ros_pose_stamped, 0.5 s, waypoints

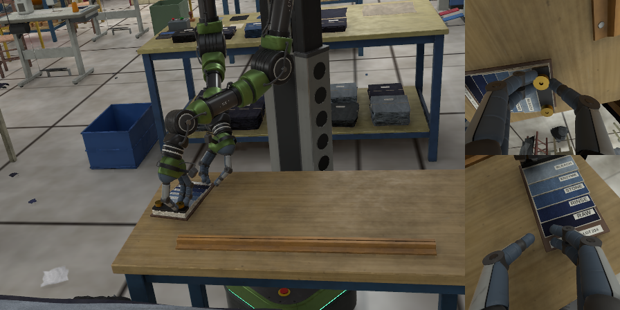R 418 149 889, 63 17 -76, 27 -96 1, 24, tips 0 -21 145, 12 20 147, -12 20 147. L 582 211 906, -3 -1 -100, 97 26 -3, 16, tips 0 17 145, 12 -16 146, -12 -16 146. Base. Camera 1219 1368 1670, -53 -73 -44, -77 63 -12
right_pose: {position: {x: 0.4182, y: 0.1492, z: 0.8888}, orientation: {x: -0.929, y: -0.129, z: -0.343, w: 0.044}}
right_gripper: {position: 0.0240}
right_thumb: {thumb_x: 0.0000, thumb_y: -0.0211, thumb_z: 0.1454}
right_index: {index_x: 0.0115, index_y: 0.0200, index_z: 0.1470}
right_middle: {middle_x: -0.0115, middle_y: 0.0199, middle_z: 0.1467}
left_pose: {position: {x: 0.5822, y: 0.2112, z: 0.9059}, orientation: {x: -0.609, y: -0.793, z: 0.010, w: 0.009}}
left_gripper: {position: 0.0159}
left_thumb: {thumb_x: 0.0000, thumb_y: 0.0171, thumb_z: 0.1448}
left_index: {index_x: 0.0115, index_y: -0.0161, index_z: 0.1462}
left_middle: {middle_x: -0.0115, middle_y: -0.0157, middle_z: 0.1458}
base: {forward: 0.0000, left: 0.0000, turn_left: 0.000}

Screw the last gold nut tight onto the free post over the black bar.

right_pose: {position: {x: 0.4166, y: 0.1483, z: 0.8835}, orientation: {x: -0.931, y: -0.129, z: -0.339, w: 0.046}}
right_gripper: {position: 0.0267}
right_thumb: {thumb_x: 0.0000, thumb_y: -0.0214, thumb_z: 0.1455}
right_index: {index_x: 0.0115, index_y: 0.0199, index_z: 0.1470}
right_middle: {middle_x: -0.0115, middle_y: 0.0243, middle_z: 0.1486}
left_pose: {position: {x: 0.5824, y: 0.2110, z: 0.9069}, orientation: {x: -0.556, y: -0.831, z: 0.008, w: 0.008}}
left_gripper: {position: 0.0241}
left_thumb: {thumb_x: 0.0000, thumb_y: 0.0224, thumb_z: 0.1450}
left_index: {index_x: 0.0115, index_y: -0.0211, index_z: 0.1466}
left_middle: {middle_x: -0.0115, middle_y: -0.0206, middle_z: 0.1462}
base: {forward: 0.0002, left: -0.0001, turn_left: 0.000}
